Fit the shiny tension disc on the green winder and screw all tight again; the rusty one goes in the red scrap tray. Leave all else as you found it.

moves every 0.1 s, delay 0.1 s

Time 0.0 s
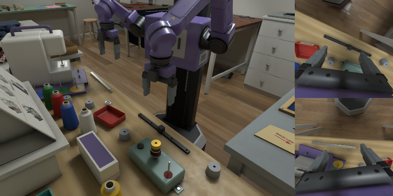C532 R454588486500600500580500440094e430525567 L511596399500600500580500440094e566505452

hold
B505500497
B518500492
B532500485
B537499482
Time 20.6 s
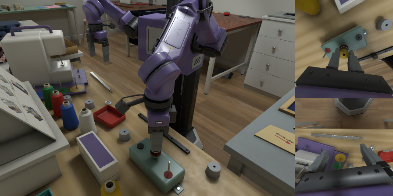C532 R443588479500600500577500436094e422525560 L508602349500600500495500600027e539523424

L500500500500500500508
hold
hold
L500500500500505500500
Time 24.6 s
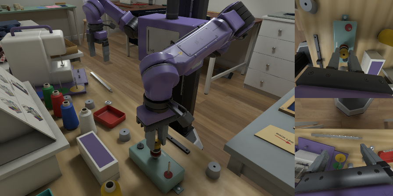C532 R443588479500600500577500436094e423525560 L508602349500600500421500439027e567531407

L499500500500432500500
L500500500500432500500
L500500500500431500500
L499500500500431500500
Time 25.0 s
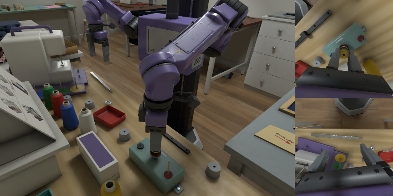C532 R443588479500600500577500436094e422525560 L508602349500600500499500400027e562527410

L499500500500432500500
L499500500500432500500e485495509
L499500500500432500500
L499500500500431500500
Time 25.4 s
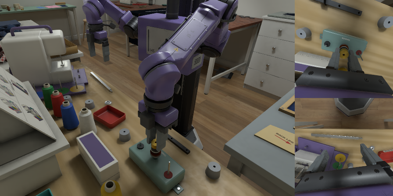C532 R443588479500600500577500436094e422525560 L508602349500600500578500437027e556524414

L499500500500431500500
L500500500500432500500
L500500500500432500500
L500500500500432500500
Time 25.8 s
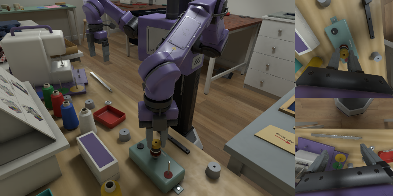C532 R443588479500600500577500436094e422525560 L508602349500600500598500521027e549522418

L500500500500431500500
L500500500500431500500
L500500500500432500500
L500500500500436500500
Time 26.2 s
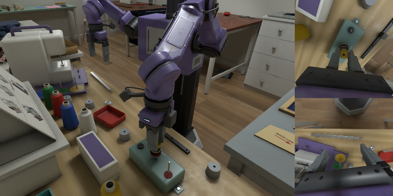C532 R443588479500600500577500436094e422525560 L508602349500600500544500590027e543522422

L500500500500457500500
L500500500500480500500
hold
hold
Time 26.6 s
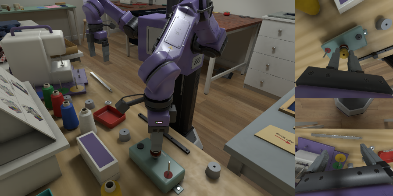C532 R443588479500600500577500436094e422525560 L508602349500600500496500600027e539523424

hold
L500500500500500500510
L500500500500500500508
hold
hold
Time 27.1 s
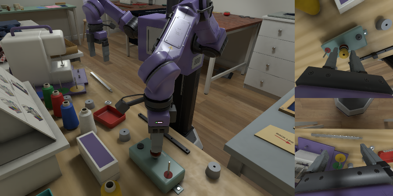C532 R443588479500600500577500436094e422525560 L508602349500600500495500600035e539523424

L500500500500513500500
L500500500500536500500
L500500500500556500500
L500500500500564500500
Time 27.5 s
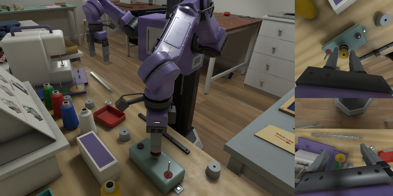C532 R443588479500600500577500436094e422525560 L508602349500600500514500599035e540523423

L500499500500566500500
L500499500500566500500
L500500500500567500500
L500500500500566500500
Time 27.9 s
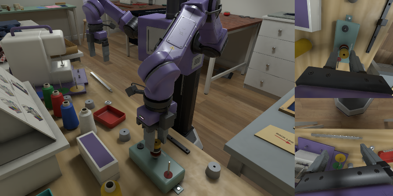C532 R443588479500600500577500436094e422525560 L508602349500600500584500555035e546522420

L500500500500566500500
L500500500500566500500
L500500500500566500500
L500500500500566500500
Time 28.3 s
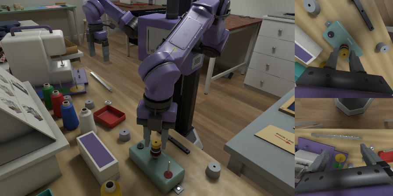C532 R443588479500600500577500436094e422525560 L508602349500600500596500471035e552523416

L501500500500566500500
L500500500500566500500e518507489
L500500501500566500500
L500500500500566500500
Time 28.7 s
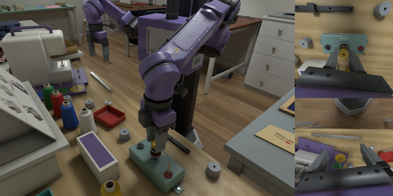C532 R443588479500600500577500436094e422525560 L508602349500600500540500408035e558525412

L500500500500566500500
L500500500500566500500
L500500500499567500500
L500500500499567500500e515512491
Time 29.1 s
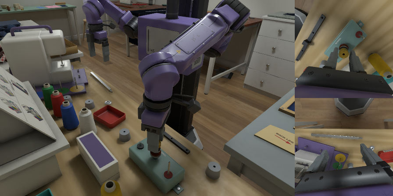C532 R443588479500600500577500436094e422525560 L508602349500600501456501410035e564528409

L500500500500553500480
L500500500500530500500
hold
hold
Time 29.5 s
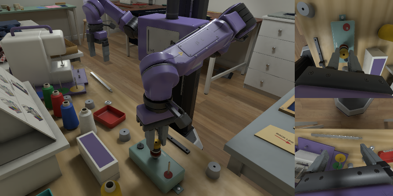C532 R443588479500600500577500436094e422525560 L508602349500600500409500459027e568532406

L500500500500486500500
L500500500500463500500
L500500500500444500500
L499500500500435500500
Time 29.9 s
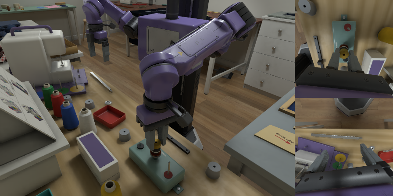C532 R443588479500600500577500436094e422525560 L508602349500600500417500444027e567531407

L499500500500434500500
L499500500500434500500
L499500500500434500500e488492509
L499500500500434500500
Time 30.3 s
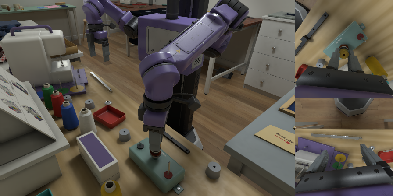C532 R443588479500600500577500436094e422525560 L508602349500600500487500401027e561527410

L499500500500434500500
L499500500500433500500
L499500500500433500500
L500500500500434500500
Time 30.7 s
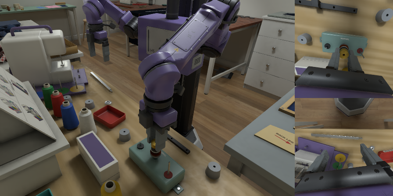C532 R443588479500600500577500436094e422525560 L508602349500600500568500426027e556524414

L500500500500434500500
L500500500500434500500
L499500500500434500500
L499500500500434500500
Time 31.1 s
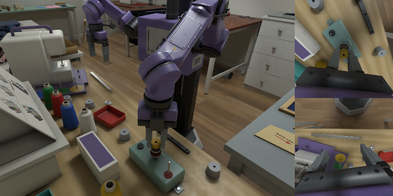C532 R443588479500600500577500436094e423525560 L508602349500600500600500504027e550522418

L499499500500434500500
L500499500500433500500
L500498500500433500500
L500497500500434500500
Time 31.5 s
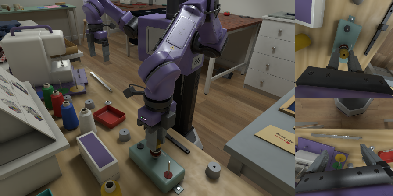C532 R443588479500600500577500436094e423525560 L508602349500600500561500579027e543522421

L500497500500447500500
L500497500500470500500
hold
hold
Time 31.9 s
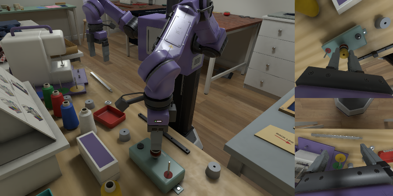C532 R443588479500600500577500436094e423525560 L508601349500600500497500600027e539523424

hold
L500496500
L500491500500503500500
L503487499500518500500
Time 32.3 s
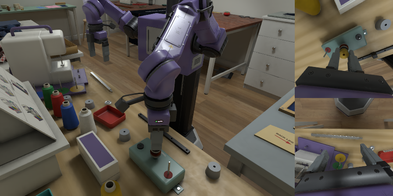C532 R443588479500600500577500436094e422525560 L508601349500600500496500600027e539523424

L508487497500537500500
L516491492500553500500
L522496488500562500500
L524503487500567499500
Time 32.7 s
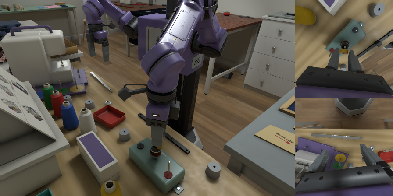C532 R443588479500600500577500436094e422525560 L510597348500600500535500594028e544521422

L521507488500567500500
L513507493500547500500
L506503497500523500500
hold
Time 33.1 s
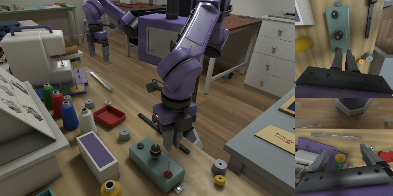C532 R443588479500600500577500436094e422525560 L518598344500600500590500545015e553522417

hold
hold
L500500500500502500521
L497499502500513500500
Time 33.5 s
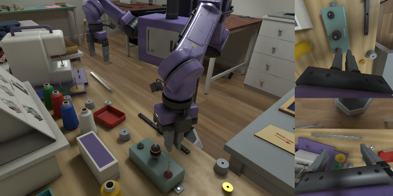C532 R443588479500600500577500436094e422525560 L518598344500600500594500534015e553522417

L493499504500526500500
L488499507500541500500
L484499508500552500500
L482500509500558500500
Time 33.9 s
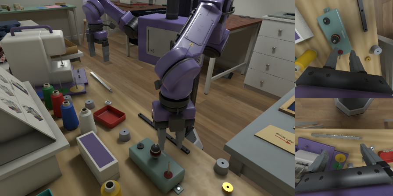C532 R443588479500600500577500436094e422525560 L516598345500600500600500505036e554521417

L482502509500558500500
L485509509500550500500
L488517507500539500500
L493522504500522500500
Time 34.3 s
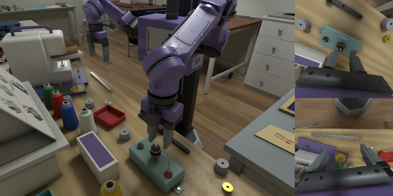C532 R443588479500600500577500436094e422525560 L510599348500600500578500437036e556523415

L497522502500509500500
L500514500
L500506500500500500485
hold
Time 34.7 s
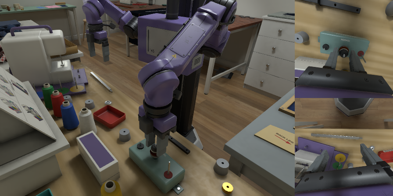C532 R443588479500600500577500436094e422525560 L508607349500600500564500423036e555525413

hold
hold
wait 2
L501494500
L501488500
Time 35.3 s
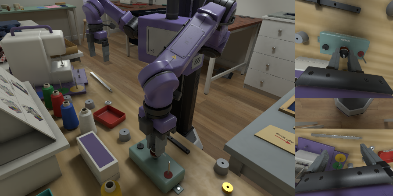C532 R443588479500600500577500436094e422525560 L508607349500600500564500423026e555525413

L500481500
L500477501
L498478507
L496483514
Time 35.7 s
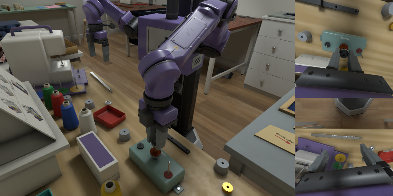C532 R443588479500600500577500436094e422525560 L508600349500600500564500423026e556523414

L491493526
L489503533
L491520529
L494533519
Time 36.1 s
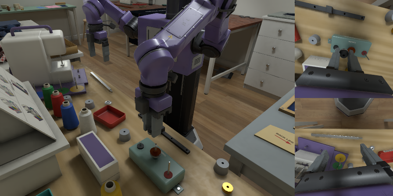C532 R443588479500600500577500436094e423525560 L505598359500600500564500423026e556517419

L497541509
L499538503
L500527500
L500516500
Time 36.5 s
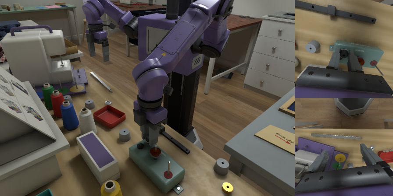C532 R443588479500600500577500436094e422525560 L504612363500600500564500423026e554519419

L500508500
L501503500500500500510
hold
hold
